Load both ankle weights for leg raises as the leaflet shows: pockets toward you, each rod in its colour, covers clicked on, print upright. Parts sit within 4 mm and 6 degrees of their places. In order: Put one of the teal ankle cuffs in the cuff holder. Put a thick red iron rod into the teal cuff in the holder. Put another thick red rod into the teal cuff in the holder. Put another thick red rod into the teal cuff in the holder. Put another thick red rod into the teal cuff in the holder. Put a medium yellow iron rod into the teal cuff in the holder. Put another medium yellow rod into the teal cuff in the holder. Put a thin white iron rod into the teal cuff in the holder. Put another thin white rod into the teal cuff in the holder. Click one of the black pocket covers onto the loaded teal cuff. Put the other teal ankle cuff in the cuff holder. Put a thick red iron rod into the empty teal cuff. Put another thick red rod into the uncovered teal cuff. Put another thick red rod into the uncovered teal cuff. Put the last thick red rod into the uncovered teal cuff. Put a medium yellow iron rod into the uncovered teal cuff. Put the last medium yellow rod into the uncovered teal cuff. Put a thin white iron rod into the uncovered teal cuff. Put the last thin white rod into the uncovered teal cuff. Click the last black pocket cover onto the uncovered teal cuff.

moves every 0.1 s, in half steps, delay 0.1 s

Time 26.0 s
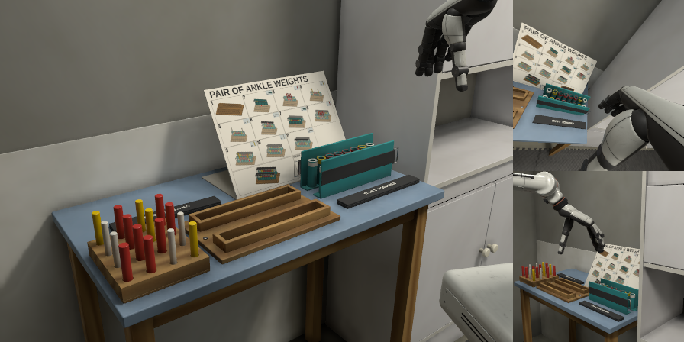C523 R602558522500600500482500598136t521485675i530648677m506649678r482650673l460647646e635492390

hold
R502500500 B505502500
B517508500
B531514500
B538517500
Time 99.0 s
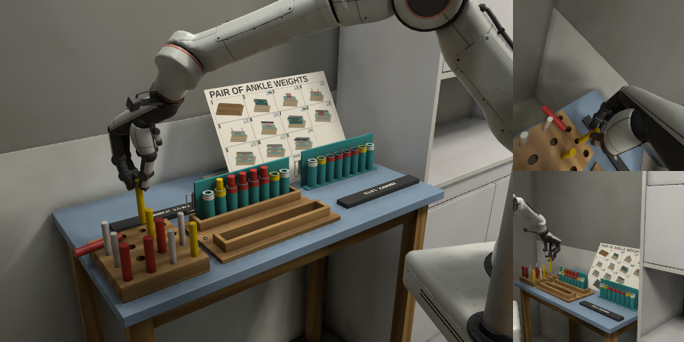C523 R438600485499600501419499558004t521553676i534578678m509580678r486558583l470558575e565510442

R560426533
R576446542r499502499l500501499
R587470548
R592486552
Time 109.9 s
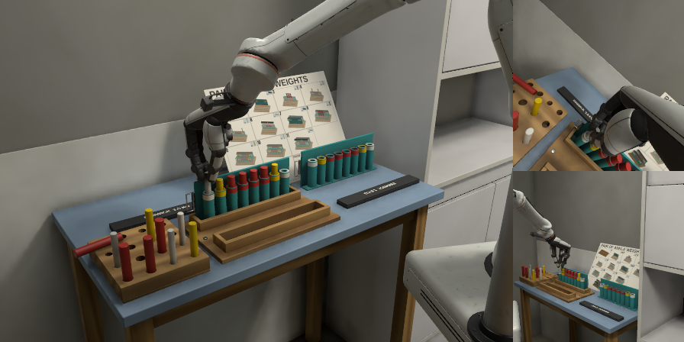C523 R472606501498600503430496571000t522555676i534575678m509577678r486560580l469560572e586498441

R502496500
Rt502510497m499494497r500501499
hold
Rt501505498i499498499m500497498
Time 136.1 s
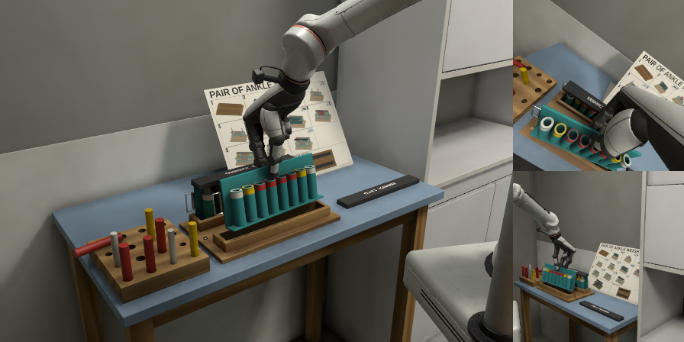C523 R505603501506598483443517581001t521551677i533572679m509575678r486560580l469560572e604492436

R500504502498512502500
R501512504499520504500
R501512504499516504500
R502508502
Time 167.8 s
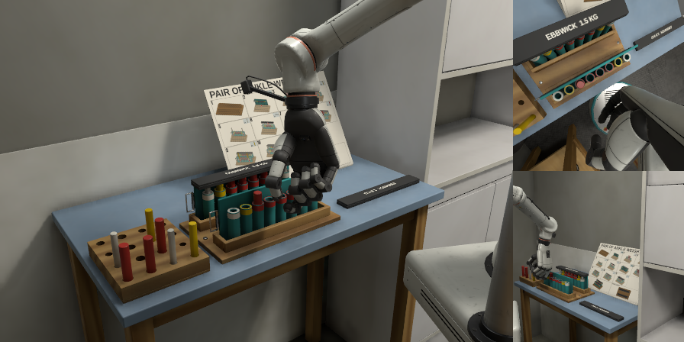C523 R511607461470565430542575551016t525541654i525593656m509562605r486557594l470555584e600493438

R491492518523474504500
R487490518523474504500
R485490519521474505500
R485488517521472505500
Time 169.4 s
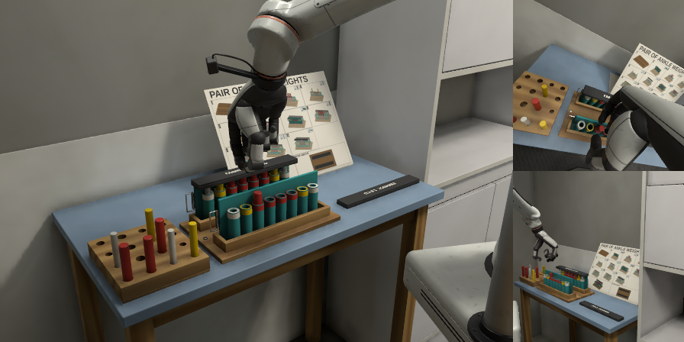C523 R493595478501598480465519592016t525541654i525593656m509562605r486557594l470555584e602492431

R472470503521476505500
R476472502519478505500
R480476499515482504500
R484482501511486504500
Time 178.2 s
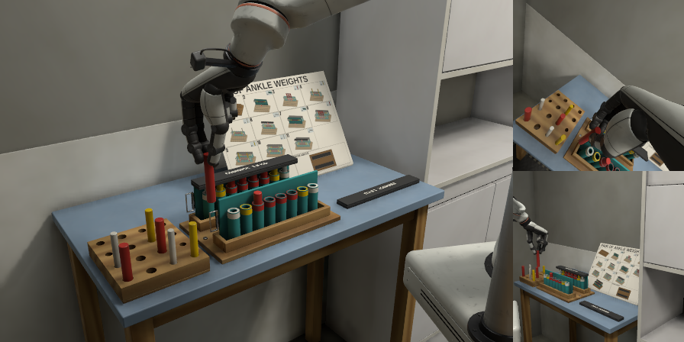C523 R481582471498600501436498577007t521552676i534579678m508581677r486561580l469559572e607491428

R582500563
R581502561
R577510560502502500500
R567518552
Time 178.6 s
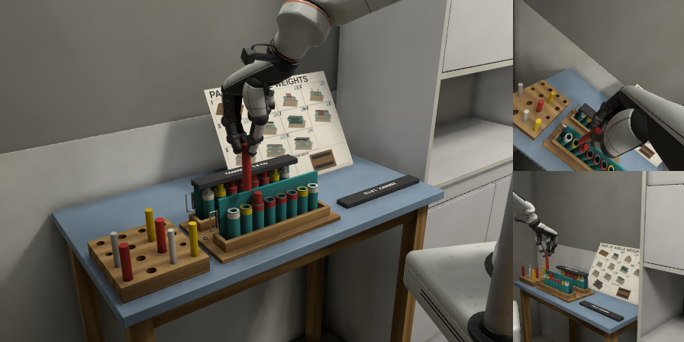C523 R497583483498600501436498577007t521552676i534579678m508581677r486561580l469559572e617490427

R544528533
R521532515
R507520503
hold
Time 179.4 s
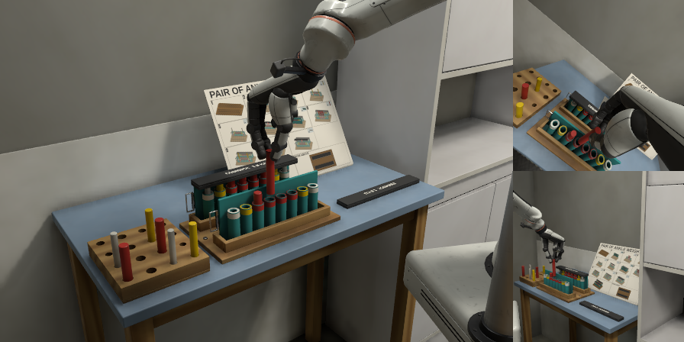C523 R507590491498600502437497577007t521552676i534579678m508581677r486561580l469559572e620490425

R500506498
R497508496
R500510498
R502514500
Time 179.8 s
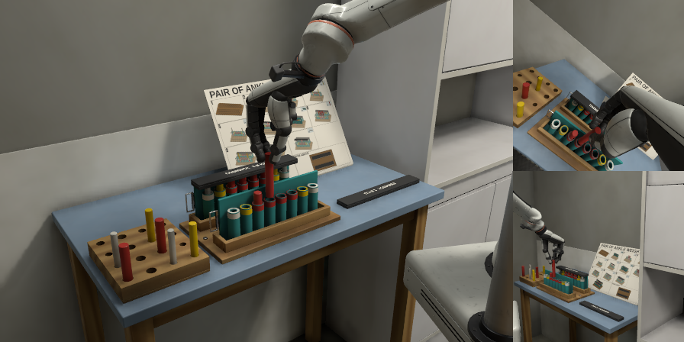C523 R506592491498600502437497577007t521552676i534579678m508581677r486561580l469559572e619490426

R502518500
R502528500
R504544501498500502500
R504550501
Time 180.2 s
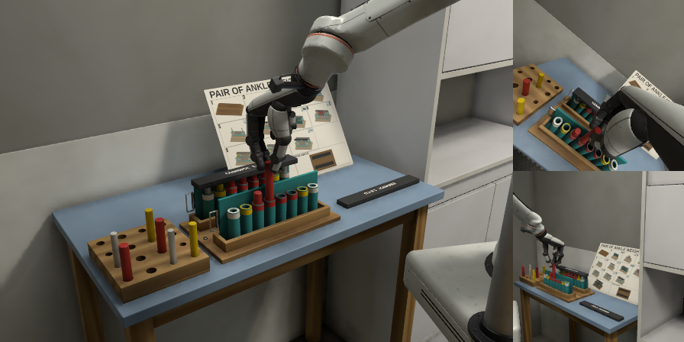C523 R506599491498600501437497577007t521552676i534579678m508581677r486561580l469559572e616490427

R502544500
R502528500500500502500
R504512499
R504500499
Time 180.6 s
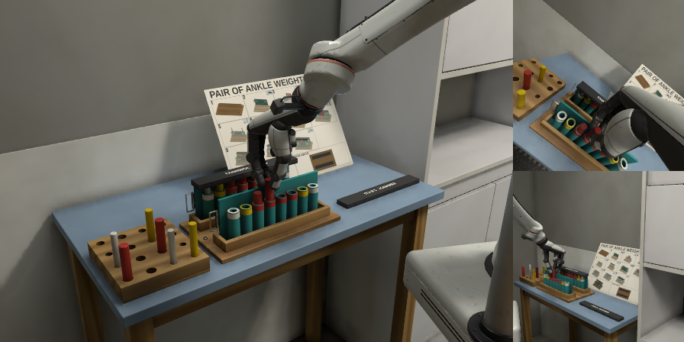C523 R506606491497600501437497577007t521552676i534579678m508581677r486561580l469559572e613490429

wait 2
Rt500507498i499496499m500497499
R502496500t501500500i500499500m500499500
R502494500t500499500i500501500m500501500
R500492498t500499500i500502500m500502500
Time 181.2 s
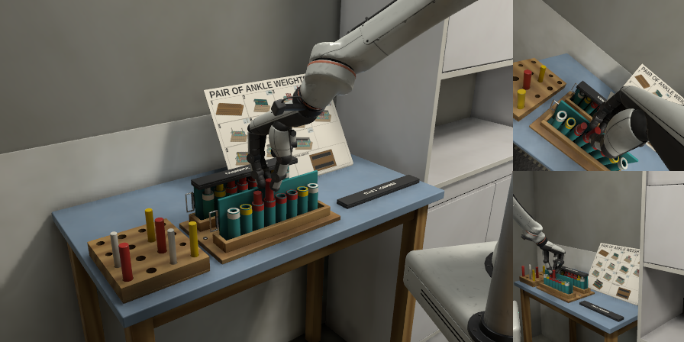C523 R506606491497600501437497577009t522551676i534580679m508582678r486561580l469559572e613490429

R490488491t500498500i500502500m500503500
R476486480500502500500t500497500i500505500m500503500r500499501l500499501
R455490463500506498500t500495500i500508500m500505500r500496504l500500504
R437494450500508498500r500497509l500498505
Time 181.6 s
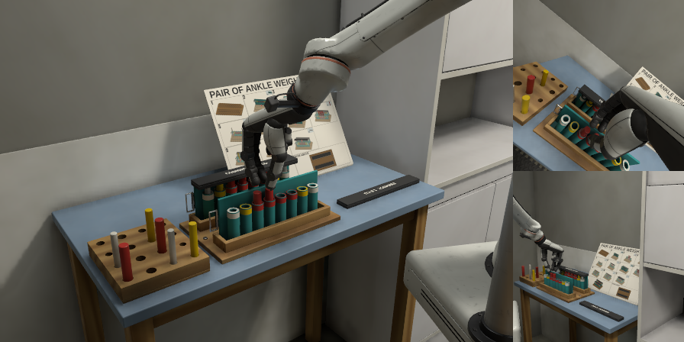C523 R502604488497600501438497578015t521548676i534584678m508585678r486560580l469558573e613490429

R428498443500508500500t500497500l501498508
R423498440500508500500i500501499r500500505l501498506
R425498439498508500500m501500500r500500503l500500504
R425498439498508500500r500500503l501500502
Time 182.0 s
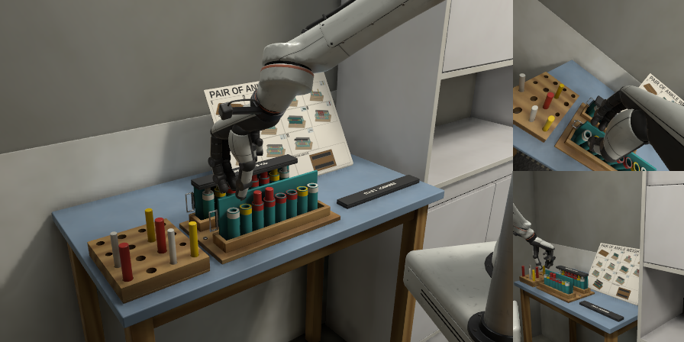C523 R484603474498600501444498583023t521545676i534589678m509588678r486557590l469556582e598493430

R425498441498508500500r500500503l501500502
R423498440498508500500r500500503
R423498440500508500500l500499502
R425498439500508500500
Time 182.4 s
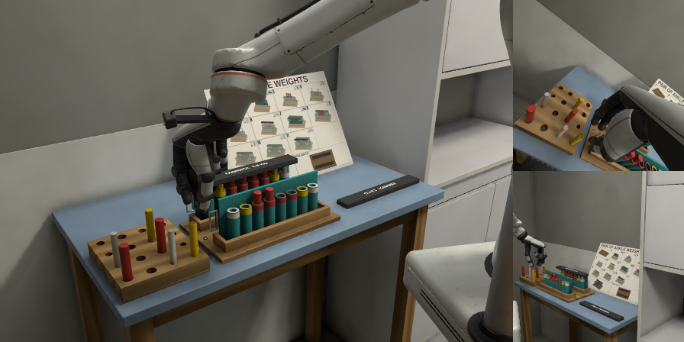C523 R469603462499600501449499586023t521544676i534589678m509588678r486557593l470556584e587496429

R423498440498508500500
R425500441498508500500
R428502443498506500500
R432508446498506502500l501500500
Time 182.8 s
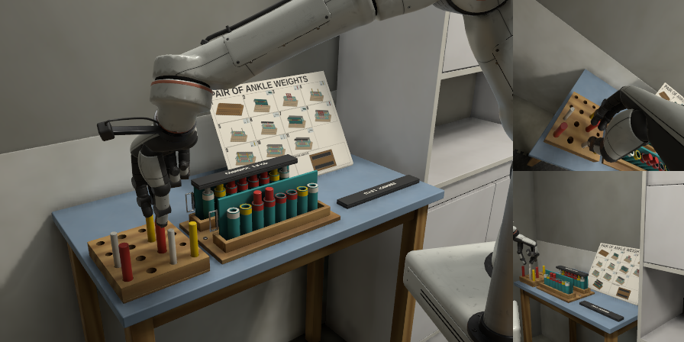C523 R452603448500600501455500589023t521544676i534589678m509588678r486557593l469555585e572504425

R444522455500506502500
R458536464500504500500
R477538484
R495532497498500502500
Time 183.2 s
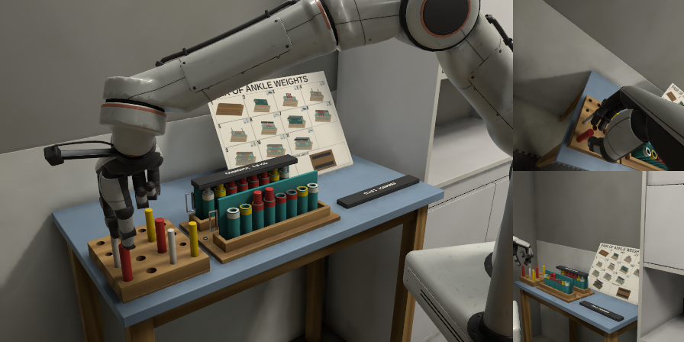C523 R440610439501600501458500591023t521544676i534589678m509588678r486557594l470555585e557516420

R502518502
hold
hold
hold
hold
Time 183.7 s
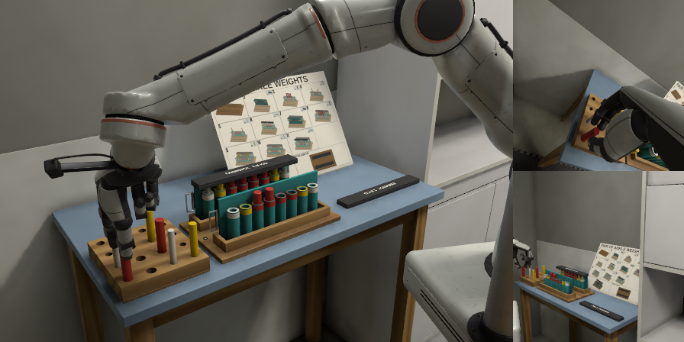C523 R440613439500600500458500591023t521544676i534589678m509588678r486557594l470555585e557516420

hold
R502498502
R503498504
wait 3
R502500500t500504500i500497500m500495500
R502504498
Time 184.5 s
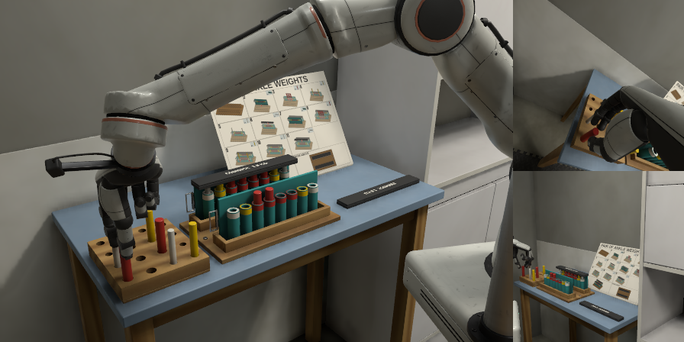C523 R440613439500600500458500591023t521544676i534589678m509588678r486557594l470555585e557516420

R502506498t500504500i500497500m500495500
R502504498t500504500i500496500m500495500
Rm500495500
Rt500504500i500496500m500499500
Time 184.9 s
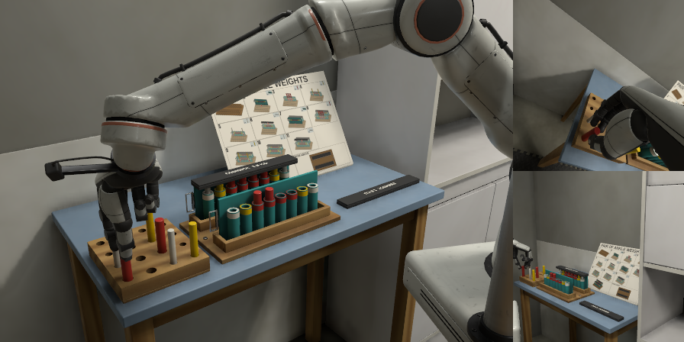C523 R440614439500600500458500591012t522549677i534584678m509582678r486557594l470555585e556516420

R502500502t500499500i500496501
hold
Rt500504499i499500499m499496499
Rt501511497i499499498m499494498r500500497l500501497
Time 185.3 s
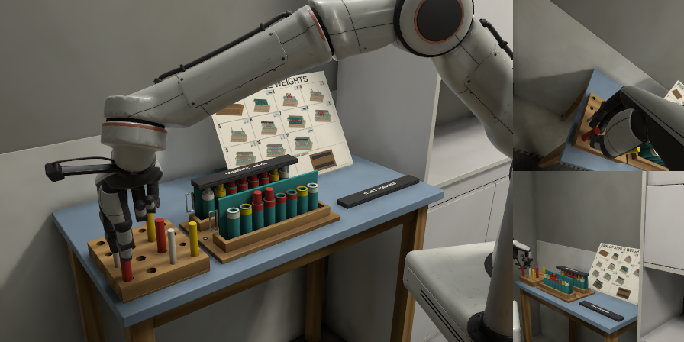C523 R440614439500600500458500591012t521549677i534581679m509582678r486557594l470555585e556516420

Rt501513497i499498498r500500496l501500496
Ri499496499r500500496l501501496
Rt500509497i499495498m500495498r500500496l501501496
R502494500r500500496l501501496
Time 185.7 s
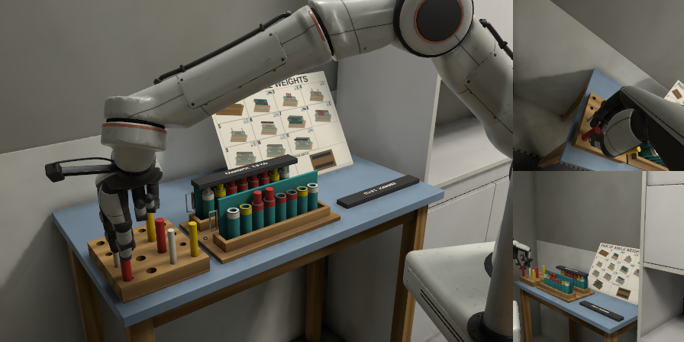C523 R440614439500600500458500591008t522553676i534583678m509580678r486557589l470556581e556516420

R502478500i499494498r500501496
R502454502t500510497r500501496l500501497
R505426503t500512496i499494498m500494497r499501496l500500497
R509408505t500513496i499493498m500493497r499501496l500501497
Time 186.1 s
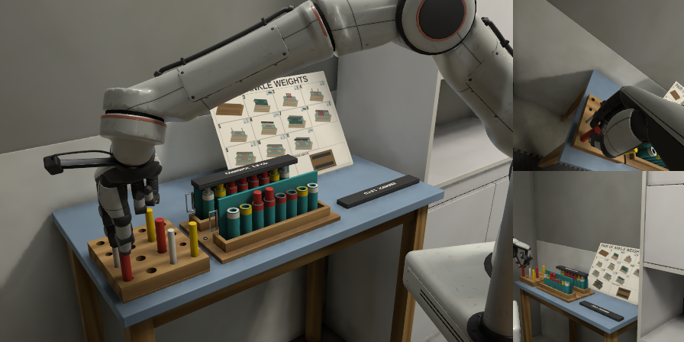C523 R440610439500600500458500591008t522552676i534582678m509580678r486558585l470557577e558515420

R518402513r499501497l500501497
R533408525r500502498l500501498
R551422538i498494498r500502498l500501498
R565444548502500500500
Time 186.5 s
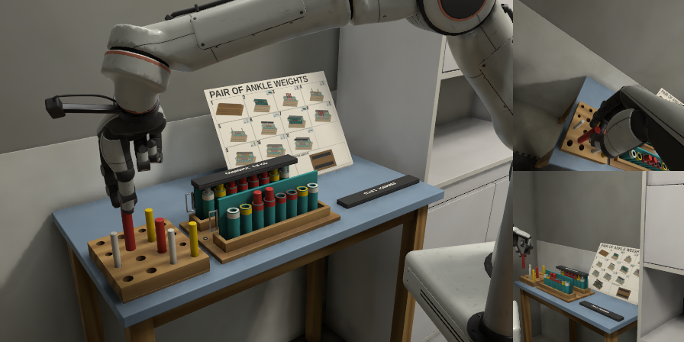C523 R445588443499600500458500591007t522552676i534582678m509580678r486559581l469559573e569506423

R574466557
R579484560
R584494563500502500500
R584496563
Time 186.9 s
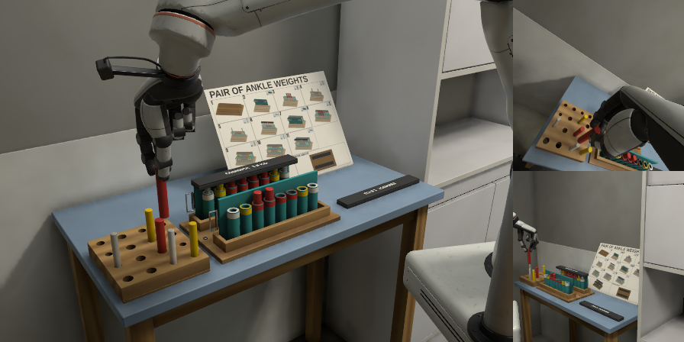C523 R462582455499600501458499591007t522552676i534582678m509580678r486560580l469559572e585497427

R584496563502500500500
R584498563
R583498561
R583498561
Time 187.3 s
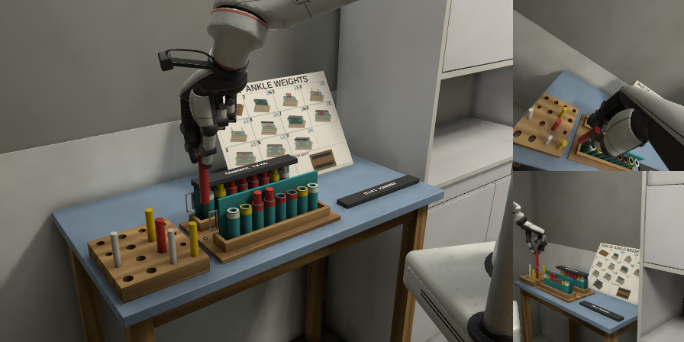C523 R479582469498600501458499591007t522552676i534582678m509580678r486560580l469559572e601492429

R581496561
R581498561502500500500
R583500561
R581502558502502500500
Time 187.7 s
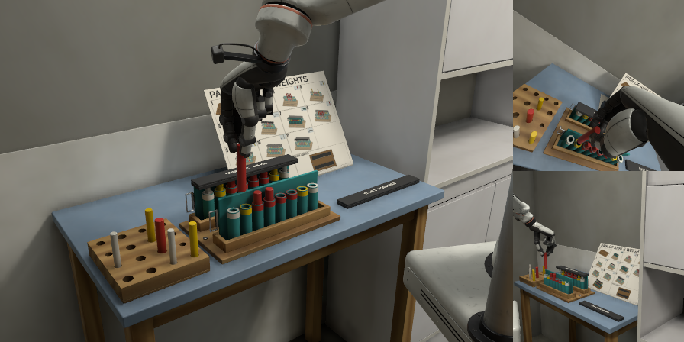C523 R495582482498600501458498591007t522552676i534582678m509580678r486560580l469559572e611490428

R572510555
R565520548
R542528532
R518528513
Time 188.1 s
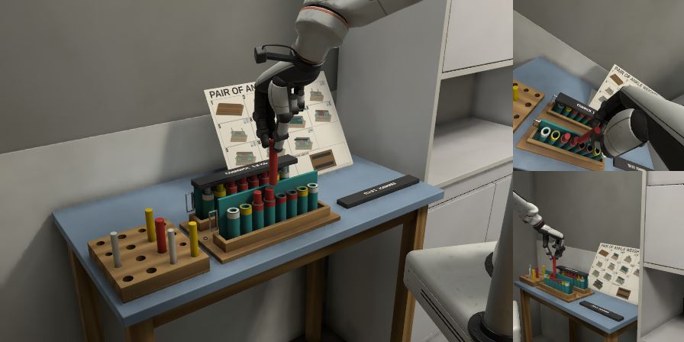C523 R511585494498600501458498591007t522552676i534582678m509580678r486560580l469559572e621490425

R507518503
R504504499502500500500
hold
hold
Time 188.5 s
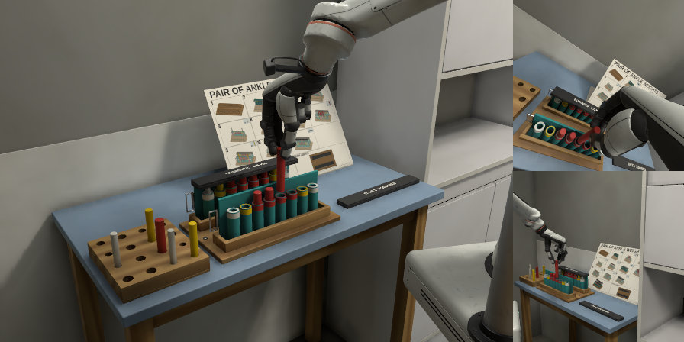C523 R513590496498600502458497591007t521552676i534582678m509580678r486560580l469559572e620490425

R502504502
R503512504
R502520502
R502524500
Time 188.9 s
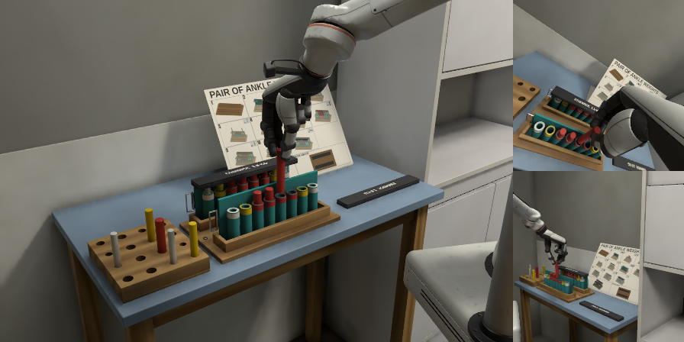C523 R513592496498600502458497591007t521552676i534582678m509580678r486560580l469559572e619490426

R502538500
R502550500
R502552500500500500500
R502542500
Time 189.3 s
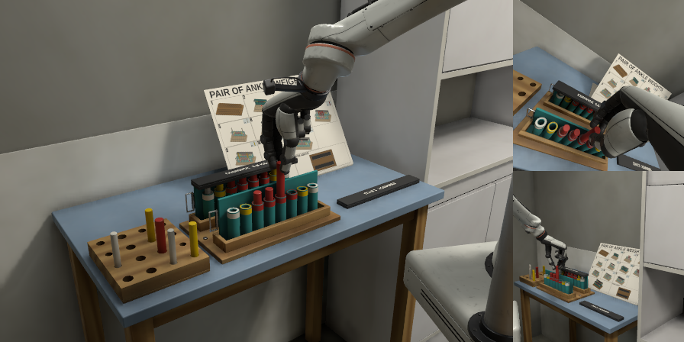C523 R513601496499600502458497591007t521552676i534582678m509580678r486560580l469559572e615490428

R502522500
R502504500
hold
hold
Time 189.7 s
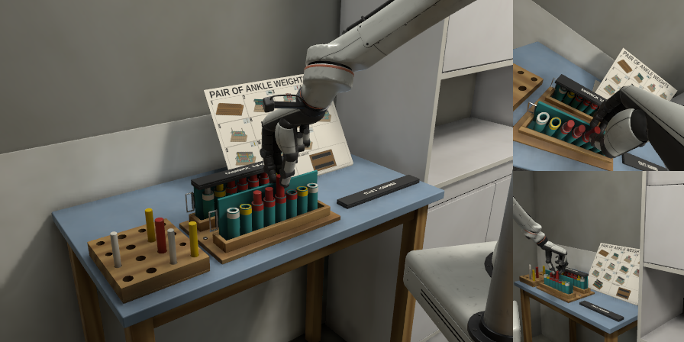C523 R513606496499600502458497591007t521552676i534582678m509580678r486560580l469559572e613490429

Rt500509497i499495498m499495497r500501500
R502496500t500503499i500498499m500498499
R502494500t500499500i500501500m500501500r500499500
R500492498t500499500r500499500
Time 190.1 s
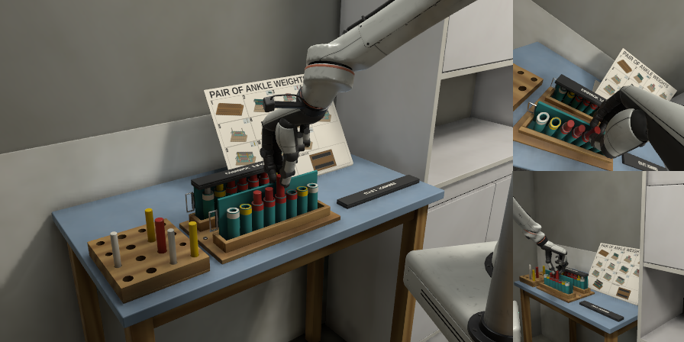C523 R513606496498600502458497591009t521551676i534583678m509580678r486560580l469559572e613490429

R487488492500504500500t500498500i500502500m500502500
R468486481500508500500t500498500i500503500m500502500
R442490469500514500500t500495500i500505500m500508500r500499503l500499502
R422494458500520498500t500495500r500498509l501497507
